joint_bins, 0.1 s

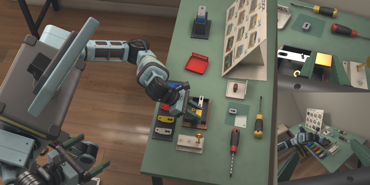R joints 104 63 -5 119 -67 79 9, 403 -263 1255, 54 79 -29, 82 -57 -1, 110. L joints 98 29 -60 105 -153 87 60, 663 138 915, 77 0 -63, 1 -100 0, 31. Torso joints 324. Base. Camera 765 -792 2355, -20 55 -81, 97 22 -9

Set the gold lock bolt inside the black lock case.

128 128 128 128 128 128 128 255 126 128 127 128 126 127 129 0 128 128 128 128
